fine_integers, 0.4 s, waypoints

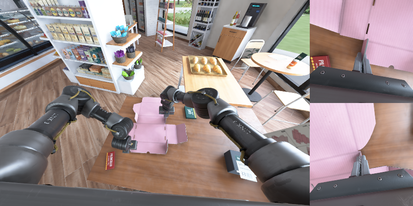R 628 -54 38, 13 0 -99, 1 -100 0, 3. L 370 179 39, 24 2 -97, 1 -100 -1, 2. Base. Camera 128 4 734, 68 4 -73, 6 -100 0
62813,-5431,3846,31304,157,2113,251,37033,17871,3897,-31039,-52,-3747,228,0,0,0

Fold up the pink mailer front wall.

61604,-5487,5068,30785,197,6481,0,38469,17813,5073,-31343,-128,1169,0,5,0,-3
